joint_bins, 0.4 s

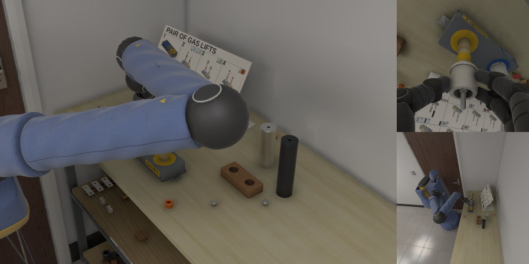R joints 123 54 -111 142 -62 -8 55, 606 -164 175, 42 27 -87, -54 84 1, 35, tips 0 -30 176, 15 26 178, -15 28 178. Torso joints 551. Base. Camera -178 -1323 1114, 51 64 -57, 78 -62 0

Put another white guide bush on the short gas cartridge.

113 128 124 128 132 111 122 33 128 128 128 128 128 128 128 128 128 128 128 128 128
